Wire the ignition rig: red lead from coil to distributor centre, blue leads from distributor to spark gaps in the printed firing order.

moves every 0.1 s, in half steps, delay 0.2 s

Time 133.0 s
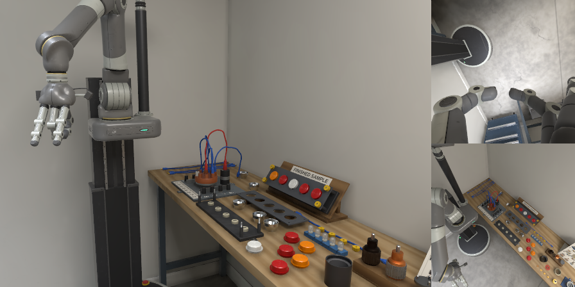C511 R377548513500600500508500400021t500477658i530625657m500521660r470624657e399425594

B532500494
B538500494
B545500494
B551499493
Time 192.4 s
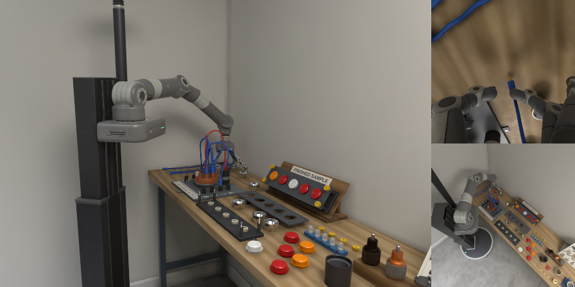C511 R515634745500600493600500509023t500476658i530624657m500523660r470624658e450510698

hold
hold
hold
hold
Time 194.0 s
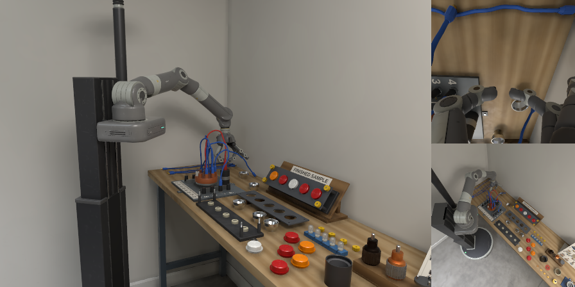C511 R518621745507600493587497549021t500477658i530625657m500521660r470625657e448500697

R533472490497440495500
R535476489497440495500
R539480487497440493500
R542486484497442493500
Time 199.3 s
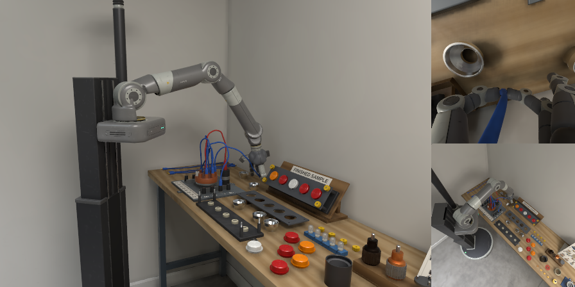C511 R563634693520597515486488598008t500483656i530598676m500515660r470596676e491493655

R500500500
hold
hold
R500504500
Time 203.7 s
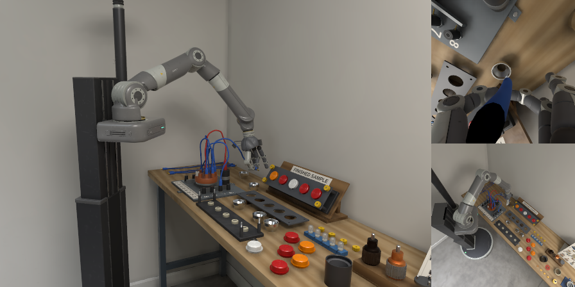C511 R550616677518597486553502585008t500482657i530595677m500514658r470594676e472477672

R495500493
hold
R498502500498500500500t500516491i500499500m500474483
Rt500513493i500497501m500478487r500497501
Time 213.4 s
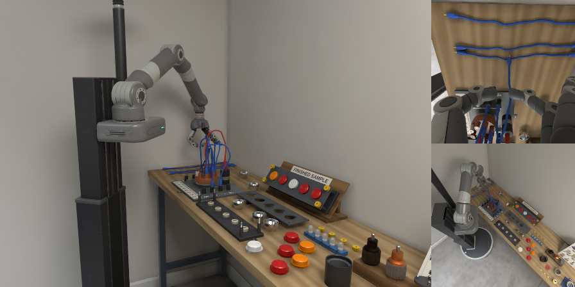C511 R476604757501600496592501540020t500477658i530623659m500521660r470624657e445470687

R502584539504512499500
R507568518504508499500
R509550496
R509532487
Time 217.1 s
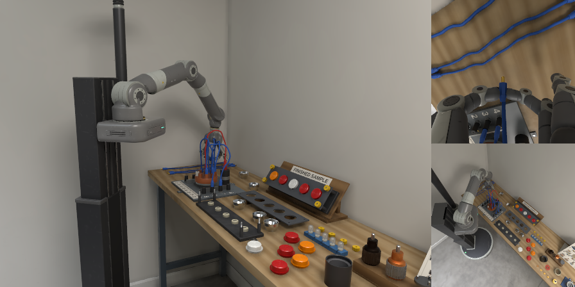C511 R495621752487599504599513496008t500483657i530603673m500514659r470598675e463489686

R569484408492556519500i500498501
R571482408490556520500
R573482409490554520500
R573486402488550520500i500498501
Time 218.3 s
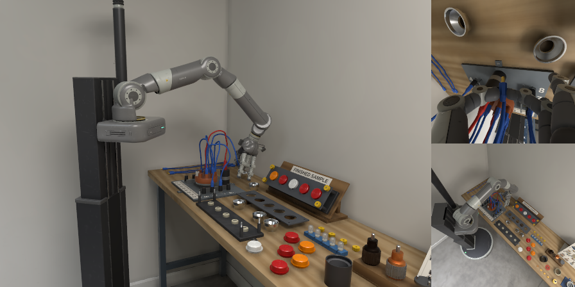C511 R530616684457589515524527407008t500483657i530600675m500514659r470595676e491488651

R460492437475548526500
R456496463477542522500
R457514481480532516500
R463530493488520510500
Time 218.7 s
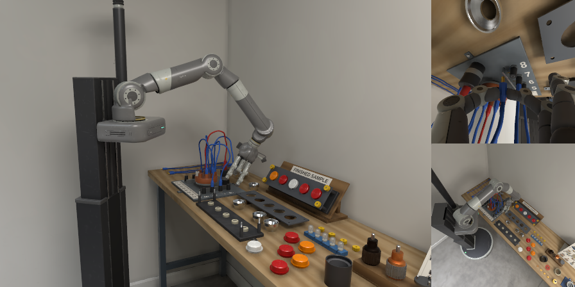C511 R523616665447583518484511402008t500483657i530600675m500514659r470595676e493486646

R471538502495508505500
R483530503
R493514503500498500500
hold
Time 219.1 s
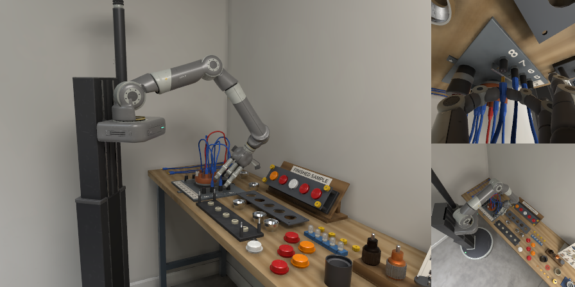C511 R514622663444580520467500406008t500483657i530600675m500514659r470595676e493488647

hold
hold
hold
R502502498
R504506499
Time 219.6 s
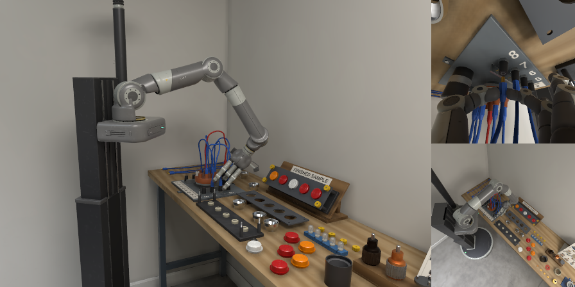C511 R514624663443580519467500405008t500483657i530600675m500514659r470595676e493489648

R504508499
R500508498
R496506499
R494504501
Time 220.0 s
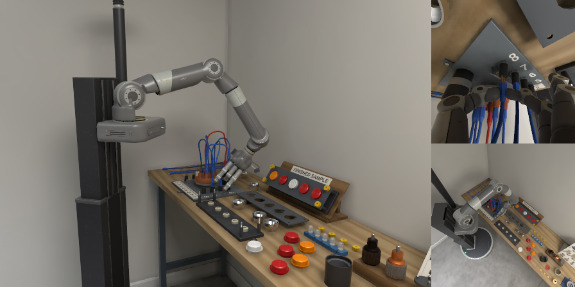C511 R514625663443580519467500405008t500483657i530600675m500514659r470595676e494491648

R491502502
R493502503
R502504500
R509504498
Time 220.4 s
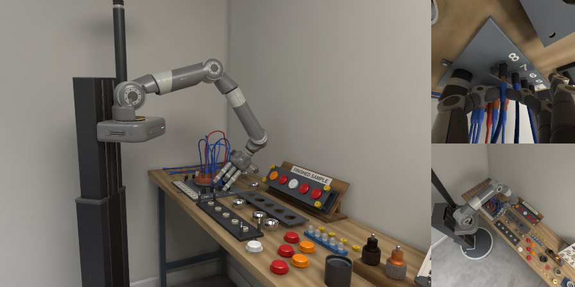C511 R513626663443580519467500405008t500483657i530600675m500514659r470595676e494491648

R511506496
R513506496
R511510496500500498500
R511512498
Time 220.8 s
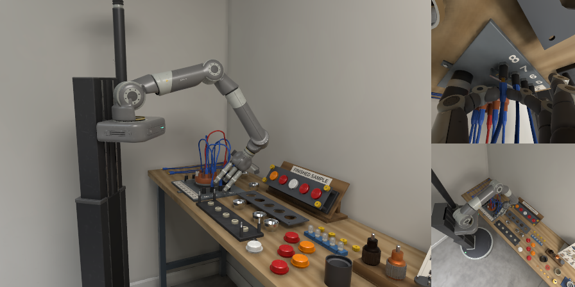C511 R514626663443580519467500405008t500483657i530600675m500514659r470595676e494492648

R504514499
R500516500
R500520500
R500520500
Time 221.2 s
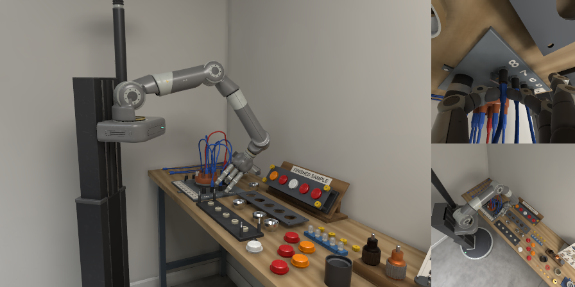C511 R516628663444580519467500406008t500483657i530600675m500515659r470595676e495494647

R498516500
hold
hold
Rt500518490i500498500m500470479
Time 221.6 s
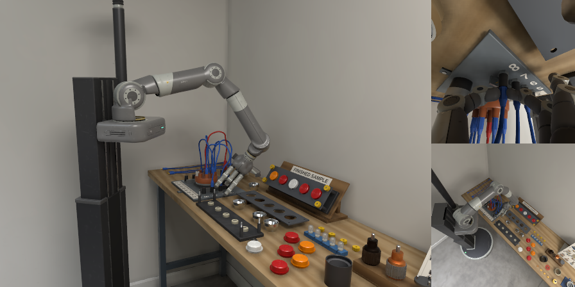C511 R516631663444581519467500406008t500483657i530600675m500515659r470595676e495496647

Rt500514492i500499500m500476485
R500502500t500505498m500491496
R500500498t500499500i500502500m500500501
R500498498t500498500m500502500
R502498498t500497500m500502500
R509494498
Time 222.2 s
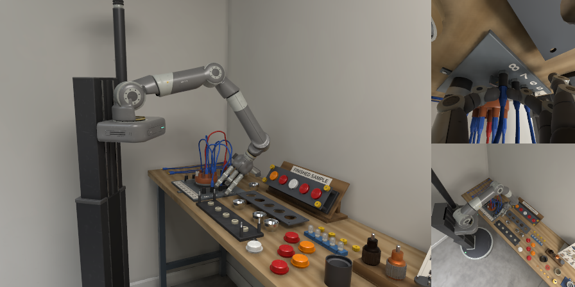C511 R516630662444581519467500406011t500482657i530600674m500516660r470595676e495496647

R516486493t500499499
R522478490
R529472489t500498500i500510493m500504500r500514493
R536458491500498500500i500512492r500520489
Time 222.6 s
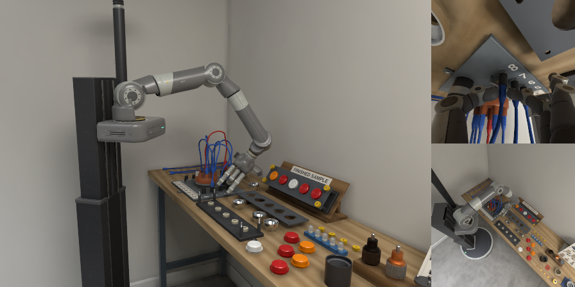C511 R518628661444581519467500405014t500479657i530600675m500517660r470595676e495495647

R540440494502494500500t500498501i500519487r500522486
R537422499507476497500i500515489r500515489
R530410504511458494500i500511491r500511491
R523408507516448493500i500505495
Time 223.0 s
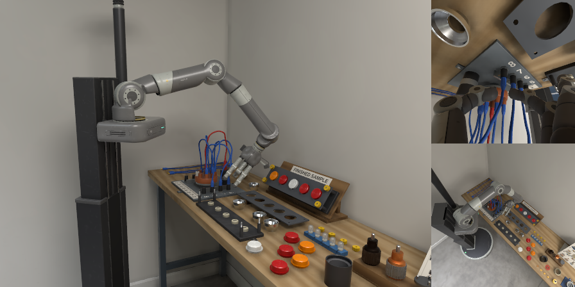C511 R526617660443581518471501404019t500478657i530616664m500521660r470615665e496492644

R518416504518444493500i500503497r500504497
R514418501518444493500i500503497r500502498
R512414500516444493500i500506495
R510414500516442493500i500507494
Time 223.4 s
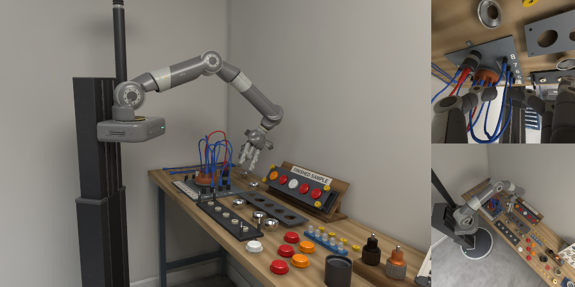C511 R532598660444583505511514402020t500477657i530618663m500521660r470624657e492483643

R510418502518444493500i500508493
R511424498518444493500i500503497
R507428495516444493500
R505430497516444493500
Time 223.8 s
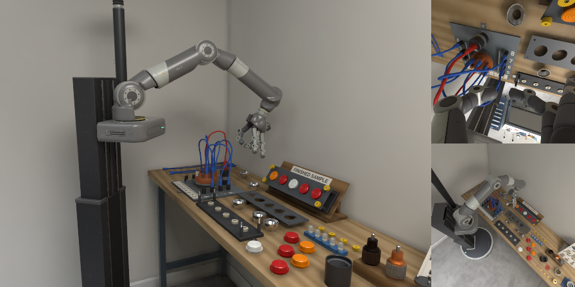C511 R534581660449586495548523415020t500477658i530624658m500521660r470624657e487471643

R505432497516444491500
R505438493516444491500
R506442491516444493500
R504446491516444493500
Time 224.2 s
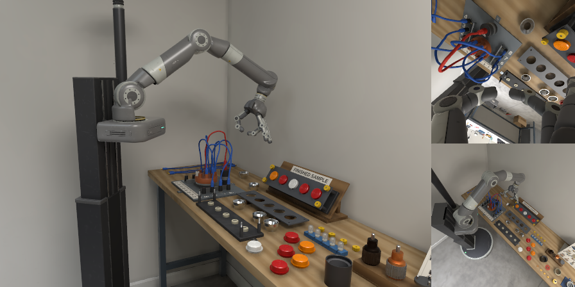C511 R536564659462591485584527453020t500477658i530624657m500521660r470624657e479459640

R504450491516444493500
R502454490516444493500
R500458488518444491500
R501462486518444491500
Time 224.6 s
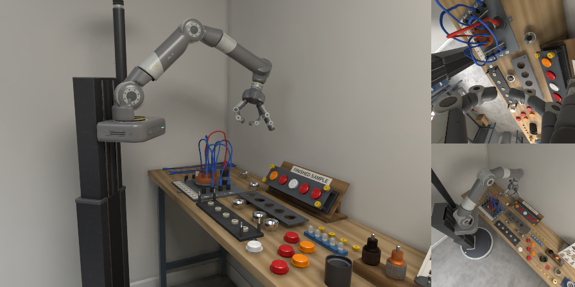C511 R537553657473595483596526491020t500477658i530624657m500521660r470624657e471449635

R499464485516446493500
R499470485516446493500
R499476485516444491500
R497486483518444491500
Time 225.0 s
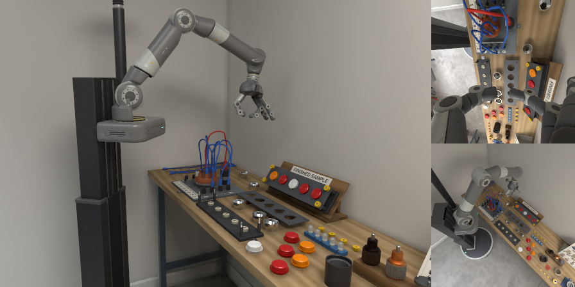C511 R538544654487598488590517541020t500477658i530624657m500521660r470624657e463440628

R497494483518444491500
R497506483516448493500
R495518485514452493500
R495534487511464494500
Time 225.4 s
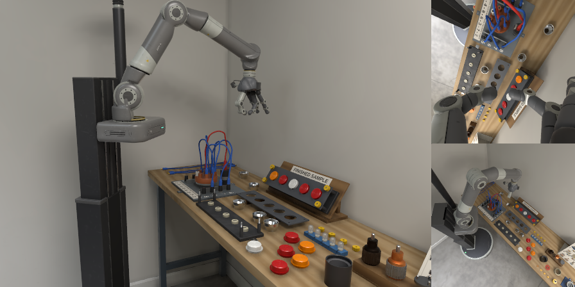C511 R537541651498600498564503577020t500477658i530624657m500521660r470624657e455434620

R492542488507478497500
R495530493504490499500
hold
hold
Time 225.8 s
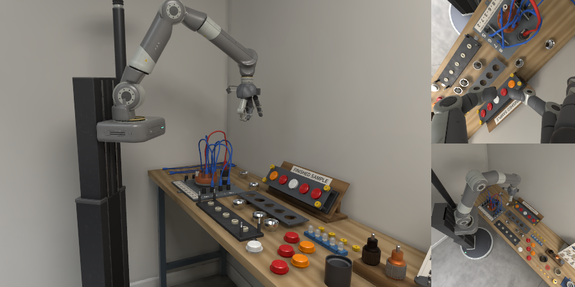C511 R536549648501600505543495590020t500477658i530624657m500521660r470624657e454432615

hold
B500500501
B498500506
R500500500 B494500516
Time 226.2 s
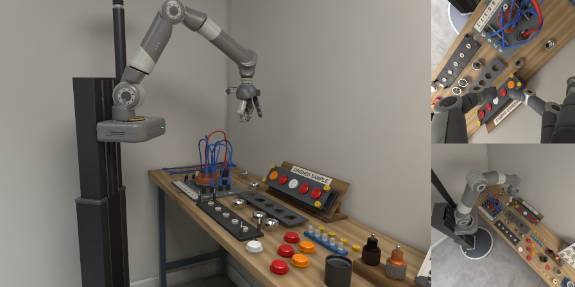C511 R536549648501600506543495590020t500477658i530624657m500521660r470624657e454433615

B489500528
R495498505 B484499540
B481499549
B478499557
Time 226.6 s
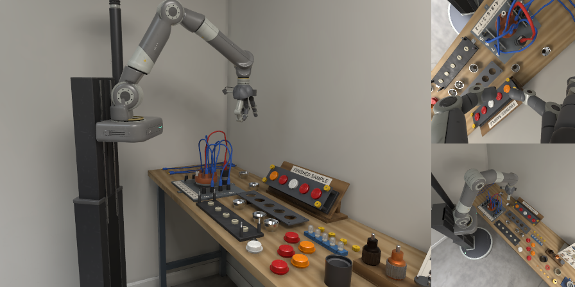C511 R531549658500600506538495592020t500477658i530624657m500521660r470624657e451433618

R500500500 B475499563
R500500500500498500500 B473498570
B472498575
B471498576
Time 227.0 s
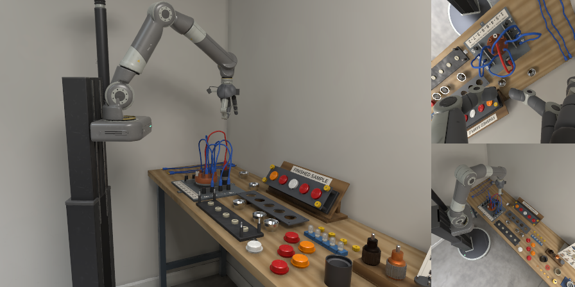C511 R510549684499600506520495598020t500477658i530624657m500521660r470624657e440433630

B470498575
B470498574
R498498500 B472498571
B474498566
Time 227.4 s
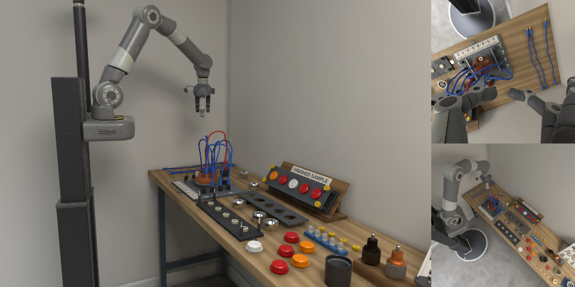C511 R477549711498600505496495600020t500477658i530624657m500521660r470624657e423433642

B477498559
R503500496 B480499551
B483499542
B487499533
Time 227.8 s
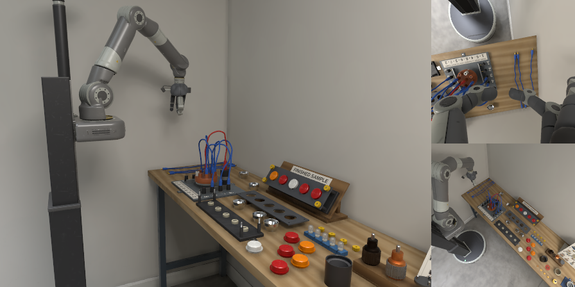C511 R445549727497600505476495597020t500477658i530624657m500521660r470624657e405433649

B492499522
R504502499 B497499510
R507502497500502500500
hold
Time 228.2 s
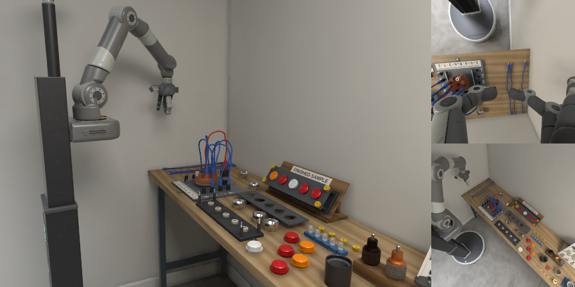C511 R430549732497600504468495594020t500477658i530624657m500521660r470624657e395433651

hold
hold
hold
hold
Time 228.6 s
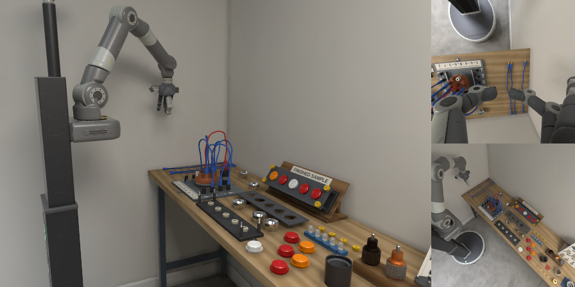C511 R430549732497600504468495595020t500477658i530624657m500521660r470624657e395433651

R500520500 B500500500
R500542502500498500500
R501564506
R500580508500498502500
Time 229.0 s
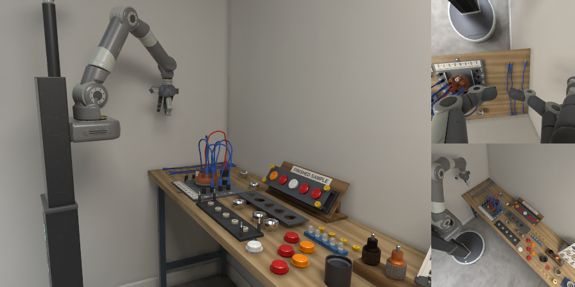C511 R430552732497600504468495595020t500477658i530624657m500521660r470624657e395433651

R499594506
R499604506
R498610508502498498500
R498612510
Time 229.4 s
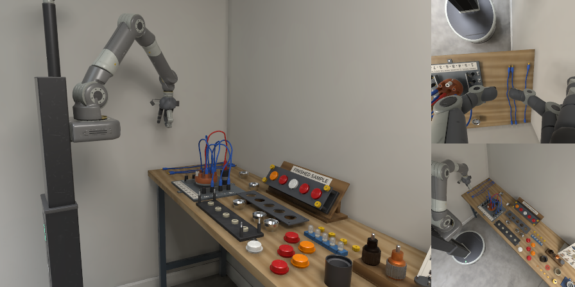C511 R430571733496600503467495594020t500477658i530624657m500521660r470624657e401439659

R498610512
R493610515
R487608522
R482604529
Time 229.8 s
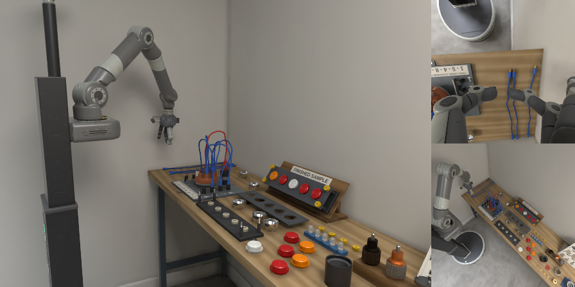C511 R430596736496600504466495594020t500477658i530624657m500521660r470624657e409451671

R479602533
R478598530
R483588523
R491576515
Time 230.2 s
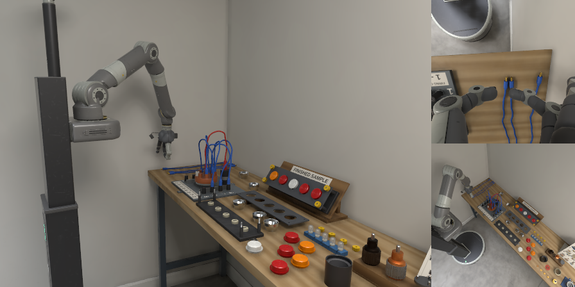C511 R426620742496600504466495594020t500477658i530624657m500521660r470624657e412467684

R496558507
R498540502
R500520500
hold
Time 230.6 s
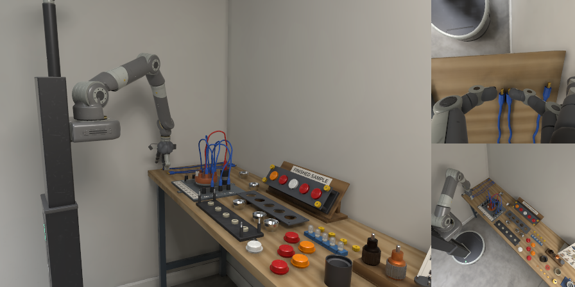C511 R424635745496600504466495594020t500477658i530624657m500521660r470624657e413481692

hold
hold
hold
R498514502500502498500
R497528504501504494500
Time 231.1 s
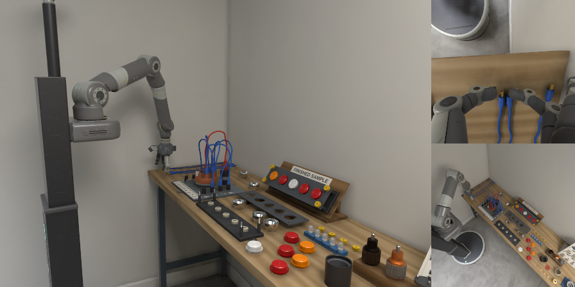C511 R424637745496600504466495594020t500477658i530624657m500521660r470624657e413483692

R499528504
R505518503500502498500
R523510507
R538504512
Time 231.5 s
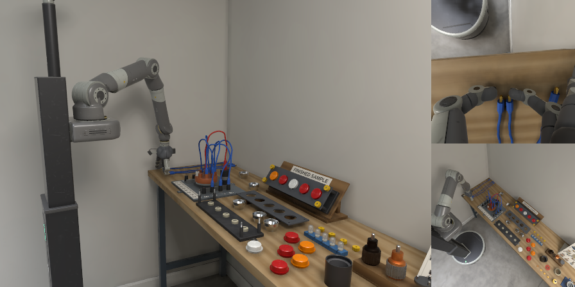C511 R424642746499600505468495595020t500477658i530624657m500521660r470624657e411486695

R540502512
R533500511
R529500510
R527502507
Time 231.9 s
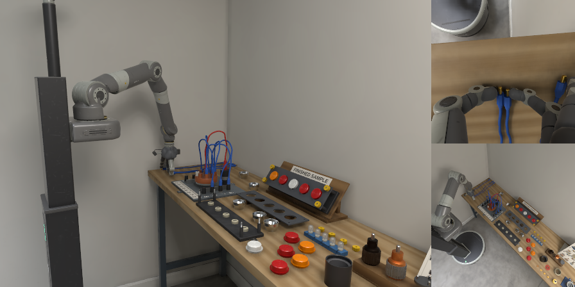C511 R431643748499600505468495595021t500477658i530624657m500521660r470624657e414490694

R519506506
R508512502t500501500m500497499
R500510500t500508497i500495504m500487495r500497503
Rt500515493i500493506m500477488r500495505
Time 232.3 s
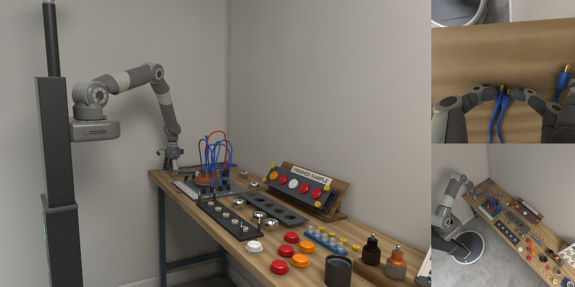C511 R435643750499600505468495595021t500477658i530625657m500522660r470624657e417492694

R498510498t500520489i500493506m500470481r500492506
Rt500519490i500492506m500472483r500492506
Rt500518490m500473484r500492506
R501506496t500516492i500492506m500475485r500492506
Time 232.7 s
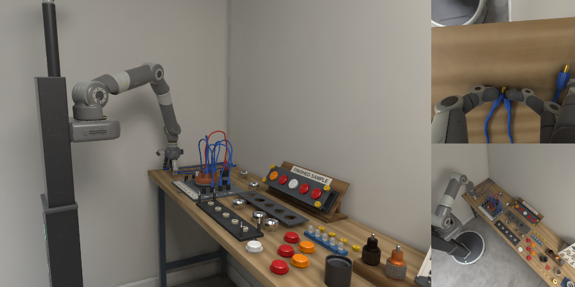C511 R435643750499600506468494595014t500480656i530623658m500517657r470620661e417493694

Rt500513494m500480488
Rt500514494i500492506m500478487r500492505
Rt500515492m500477485r500492505
R495504495t500516491i500492506m500475483r500492505
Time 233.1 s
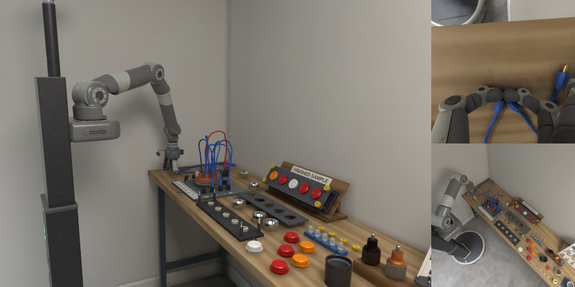C511 R435643750499600507468493595000t500487654i530622659m500510656r470615664e418493693

R491500494496500499500t500517491i500492506m500474482r500492505
R485496483500498500500
R482494470504494501500t500518490i500492506m500473481r500492505
R488490459507490504500t500518489i500492505m500472480r500492505
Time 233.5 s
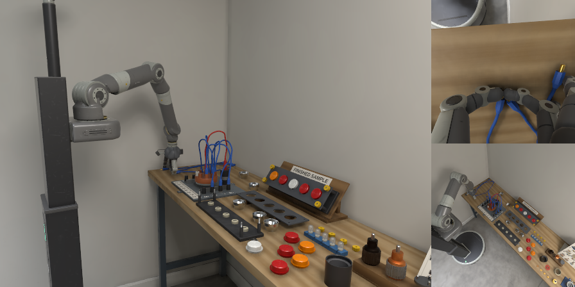C511 R434643750499600507469493595000t500488656i530617662m500510658r470610668e417492693

R495484454511484506500t500516491i500492505m500475483r500492505
R504488448511480506500t500515491i500492505m500476484r500491504
R507496444509478504500t500516489i500493504m500473481r500493503
R510504451505482503500t500518487i500493504m500470478r500495502
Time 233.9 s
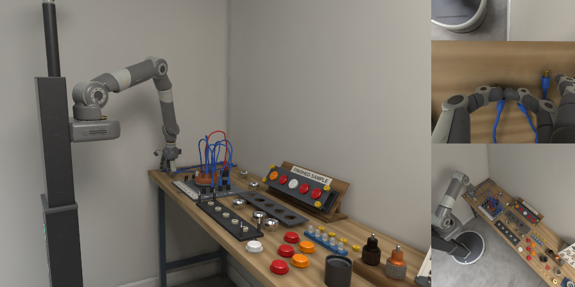C511 R432641742496599513462486591000t500489657i530609668m500510659r470602673e423486686

R510510461502490502500i500493504
R507510475i500494503
R502508488500498500500t500515490m500475483
Rt500506496i500501499m500490494
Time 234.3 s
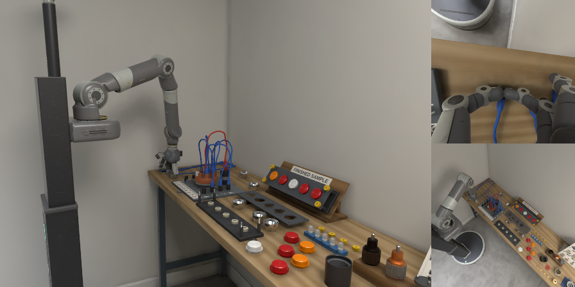C511 R434641731491598517450481585000t500489657i530599674m500510660r470595676e432484677

Rt500499500i500504498m500501500r500501500
Rt500498500m500502500
Rt500497500m500503500
Rt500495500m500504500
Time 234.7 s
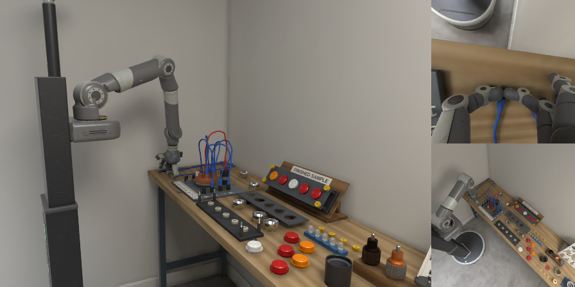C511 R434642730491598517450481584000t500488658i530599673m500511660r470595676e433485676

Rt500489500i500511494m500509500r500513493
Rt500491500i500514492r500517491
Ri500515491r500520487
Ri500513491r500515489
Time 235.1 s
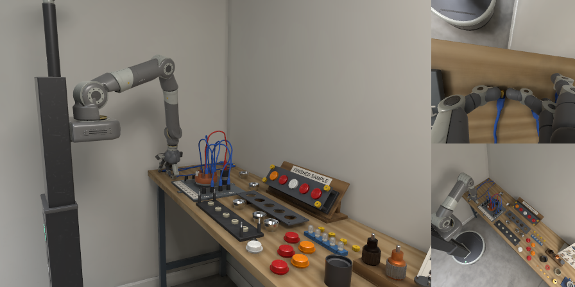C511 R434642730491598517450481584013t500481658i530606670m500517660r470602673e433485676

Ri500510492r500512490
Ri500506494r500508493
R500498498r500505496
R500490498i500505496
